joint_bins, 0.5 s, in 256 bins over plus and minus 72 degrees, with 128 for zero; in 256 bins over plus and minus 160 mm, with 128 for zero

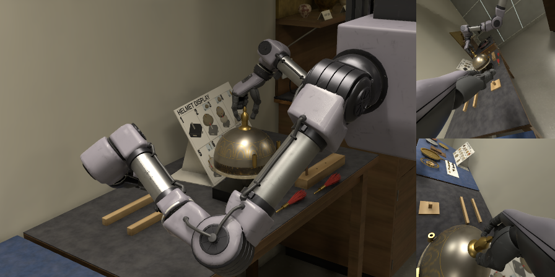R joints 44 18 76 41 -94 -41, 641 -340 1063, 0 -2 -100, 73 69 -1, 18, tips 14 23 124, 23 70 125, 5 44 74, -11 40 65, -27 38 59. L joints 13 44 110 88 -88 -51, 459 310 1044, 6 -18 -98, -25 95 -19, 42, tips 69 -88 86, 30 -140 101, 5 -149 106, -20 -141 101, -44 -119 89. Torso joints 544. Base. Camera -460 1214 1674, 59 -73 -34, -78 -62 -3

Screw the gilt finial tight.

160 125 71 132 108 55 48 128 128 128 128 128 128 128 128 128 128 128 128 128 128 128 128 128 128 128 128 128 110 128 128 128 128 128 128 128 128 128 128 128 128 128 128 128 128 128 128 128
